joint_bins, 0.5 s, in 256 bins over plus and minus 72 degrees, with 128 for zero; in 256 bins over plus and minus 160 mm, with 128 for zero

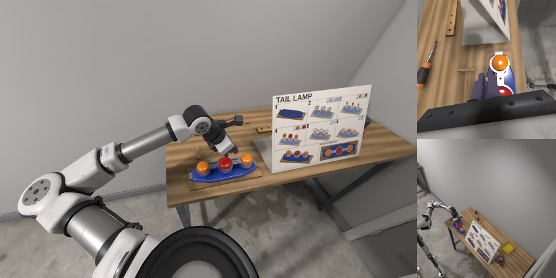R joints -60 86 77 136 83 64 2, 600 -168 104, 14 -59 -79, -97 -22 0, 8. Torso joints 541. Base. Camera 250 -13 534, 69 -11 -71, -16 -99 0

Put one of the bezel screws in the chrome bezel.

125 128 130 138 132 126 120 0 128 128 128 128
